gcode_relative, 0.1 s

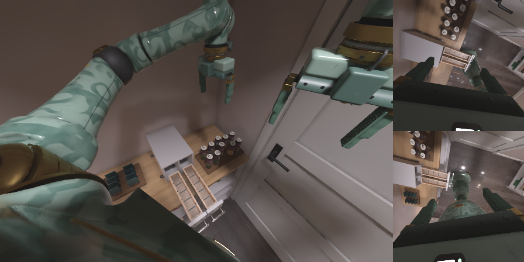R 347 -42 1492, 0 0 -100, 0 -100 0, 110. L 484 212 1423, 2 -7 -100, -31 -95 6, 110. Base. Head 32 45. Camera 83 43 1661, 61 37 -70, 52 -85 0

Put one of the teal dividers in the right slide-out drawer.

T2 G91 G1 X0.8 Y-8.3 Z-9.9 A-2.1 B-0.8 C-0.6 S110.0
